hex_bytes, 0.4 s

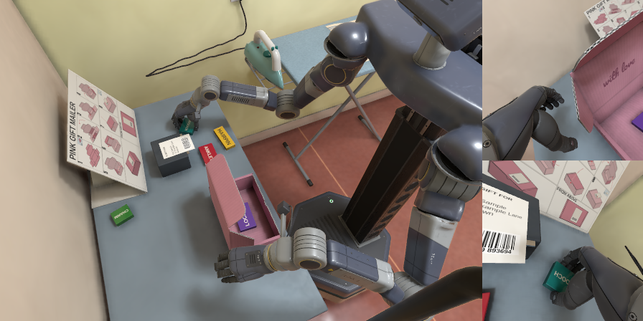R -245 940 839, 0 100 0, -98 0 18, 50, tips 16 15 124, 21 80 126, 4 81 125, -13 80 122, -27 78 109. L -33 811 257, -20 97 15, 98 18 13, 75, tips 14 -2 125, 21 -92 125, 4 -92 125, -13 -92 122, -27 -90 109. Base. Camera 954, -3 81 58, 100 3 0

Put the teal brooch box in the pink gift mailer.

7FB804769800800800A1680080080080080080080080080080080080080080080080080080080080080037D800800800800800800800800800800800800800800800800800800
